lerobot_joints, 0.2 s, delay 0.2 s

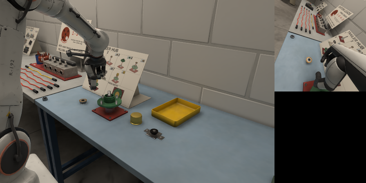R joints -29 15 103 25 40 -69, 549 372 107, 0 -1 -100, 46 89 -1, 27, tips 23 31 157, 24 98 157, 9 62 106, -14 57 94, -31 55 84. Torso joints 413. Camera 28 -462 492, 66 64 -39, 71 -71 2
{"j1.pos": -28.8, "j2.pos": 15.4, "j3.pos": 103.4, "j4.pos": 24.7, "j5.pos": 40.3, "j6.pos": -68.6, "grip.pos": 20, "thumb_x.pos": 22.8, "thumb_y.pos": 31.4, "thumb_z.pos": 156.7, "index_x.pos": 23.9, "index_y.pos": 98.4, "index_z.pos": 156.6, "middle_x.pos": 8.7, "middle_y.pos": 62.1, "middle_z.pos": 105.8, "ring_x.pos": -14.2, "ring_y.pos": 57.1, "ring_z.pos": 93.6, "little_x.pos": -30.5, "little_y.pos": 55.3, "little_z.pos": 84.2, "t1.pos": 413.0}

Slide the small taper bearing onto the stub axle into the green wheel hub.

{"j1.pos": -31.8, "j2.pos": 19.5, "j3.pos": 100.8, "j4.pos": 27.9, "j5.pos": 40.3, "j6.pos": -73.3, "grip.pos": 17, "thumb_x.pos": 23.3, "thumb_y.pos": 35.2, "thumb_z.pos": 156.6, "index_x.pos": 24.9, "index_y.pos": 94.3, "index_z.pos": 154.6, "middle_x.pos": 8.7, "middle_y.pos": 62.1, "middle_z.pos": 102.8, "ring_x.pos": -14.2, "ring_y.pos": 57.1, "ring_z.pos": 91.6, "little_x.pos": -29.5, "little_y.pos": 56.3, "little_z.pos": 82.2, "t1.pos": 413.0}
